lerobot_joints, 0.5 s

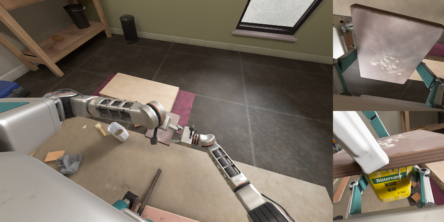R joints 75 4 -53 53 -75 63 -129, 602 156 412, -6 99 -11, 100 6 0, 94. L joints 96 36 -77 122 70 -113 117, 606 154 470, 34 1 -94, -2 100 0, 144. Torso joints 10. Head 23 56. Camera 353 28 1036, 51 22 -83, 39 -92 0
{"right_j1.pos": 75.2, "right_j2.pos": 3.8, "right_j3.pos": -52.9, "right_j4.pos": 53.0, "right_j5.pos": -74.7, "right_j6.pos": 63.4, "right_j7.pos": -129.3, "right_grip.pos": 65, "left_j1.pos": 96.1, "left_j2.pos": 36.2, "left_j3.pos": -77.4, "left_j4.pos": 122.2, "left_j5.pos": 70.4, "left_j6.pos": -112.6, "left_j7.pos": 116.9, "left_grip.pos": 100, "t1.pos": 10.0, "pan.pos": 23.0, "tilt.pos": 56.0}

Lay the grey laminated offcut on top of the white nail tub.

{"right_j1.pos": 75.1, "right_j2.pos": 3.8, "right_j3.pos": -52.9, "right_j4.pos": 53.2, "right_j5.pos": -74.5, "right_j6.pos": 63.5, "right_j7.pos": -129.4, "right_grip.pos": 59, "left_j1.pos": 95.2, "left_j2.pos": 36.0, "left_j3.pos": -77.6, "left_j4.pos": 120.9, "left_j5.pos": 68.5, "left_j6.pos": -110.9, "left_j7.pos": 115.6, "left_grip.pos": 90, "t1.pos": 10.4, "pan.pos": 23.1, "tilt.pos": 56.1}
